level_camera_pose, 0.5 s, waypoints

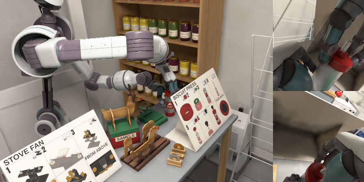R 144 686 1232, 0 100 2, 33 2 -94, 51, tips 21 21 153, 34 93 154, 8 92 154. L 139 774 1242, 11 54 -83, -99 0 -14, 25, tips 22 -29 153, 22 -93 155, 9 -56 79. Base. Camera 840, -4 47 88, 100 8 0
R536671558500600502533502406051t500500500i500500500m500500500 L535693561511554417401500486025t500500500i500500500m500500500 B500500500

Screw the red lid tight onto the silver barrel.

R536671558500600500433500426037t503530494i498485497m500486496 L535693560511554417401500487010t503472492i505529493m500501501
